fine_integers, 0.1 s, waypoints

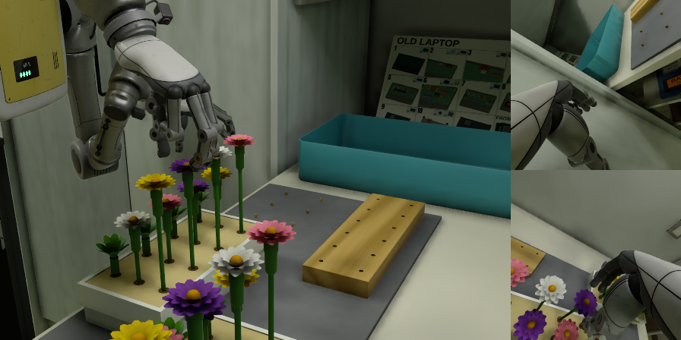R 539 -355 237, 0 0 -100, 87 -50 0, 50, tips 13 18 134, 26 84 135, 7 84 135, -11 43 71. L 396 207 69, 11 37 -92, -95 -24 -21, 104, tips 9 10 133, 25 -112 135, 6 -113 135, -11 -113 131. Base. Camera 769 -1013 459, -19 92 -34, 98 20 -1
53894,-35525,23717,27216,15677,63,5021,1318,1763,13396,2573,8379,13526,666,8429,13517,-1068,4349,7087,39610,20668,6914,-22097,16606,1937,10370,877,994,13308,2487,-11243,13486,649,-11260,13530,-1133,-11325,13128,0,0,0

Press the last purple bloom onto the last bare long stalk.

53032,-35797,26942,27095,15865,-9,7134,1138,633,13399,2574,9527,13529,667,9566,13516,-1068,4349,7097,39594,20649,6971,-21987,16739,2003,10370,877,993,13308,2487,-11243,13486,649,-11260,13530,-1133,-11325,13128,-6,4,2
